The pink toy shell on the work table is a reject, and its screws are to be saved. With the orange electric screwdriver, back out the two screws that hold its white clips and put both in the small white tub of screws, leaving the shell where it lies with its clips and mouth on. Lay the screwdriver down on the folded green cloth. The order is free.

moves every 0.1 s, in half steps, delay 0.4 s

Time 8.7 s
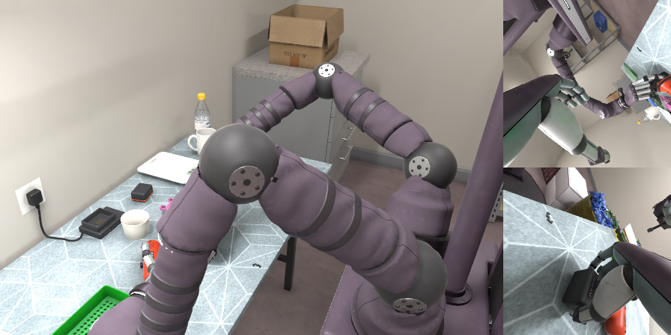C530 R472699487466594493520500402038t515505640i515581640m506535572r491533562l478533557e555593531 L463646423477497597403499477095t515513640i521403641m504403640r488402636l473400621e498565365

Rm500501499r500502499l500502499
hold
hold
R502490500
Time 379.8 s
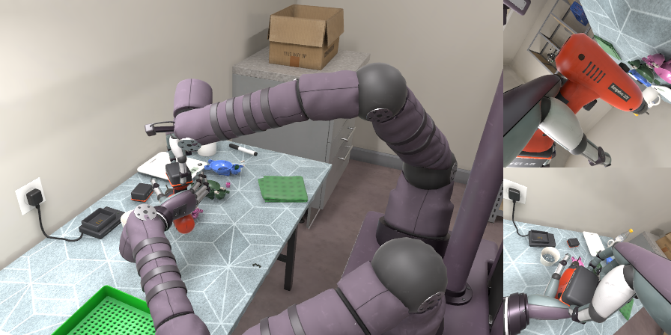C530 R458636480500600500461500592040t516504640i516580641m506538565r491537557l477536552e555562424 L453655499477483596404486475102t515517639i521400641m504400640r488399636l472397621e489663361

R496492517
R488492534
R481492553
R473492572
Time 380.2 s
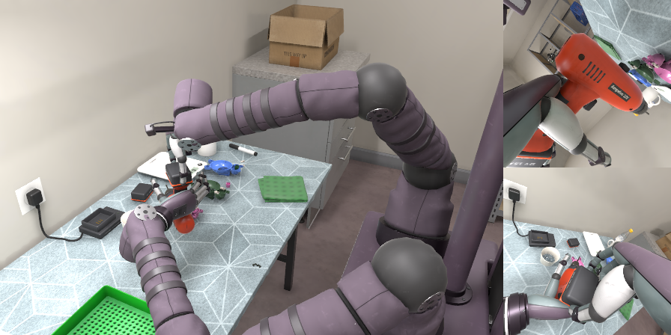C530 R458636480500600500461500592040t516504640i516580641m506538565r491537557l477536552e555562424 L453655499477483596404486475102t515517639i521400641m504400640r488399636l472397621e489663361

R469492585
R474492592
R486494595502498502500
R512496595502494502500 L503498490
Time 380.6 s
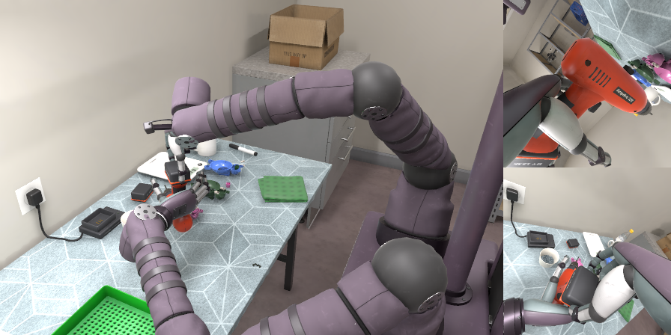C530 R457636484501600499461501592040t516504640i516580641m506538565r491537557l477536552e553562426 L453655499477483596404486475102t515517639i521400641m504400640r488399636l472397621e489663361

R541498596502492502500 L503494477
R573500595502490502500 L502492455
R597500594502488502500 L501488433
R615502594502486502500 L498486409
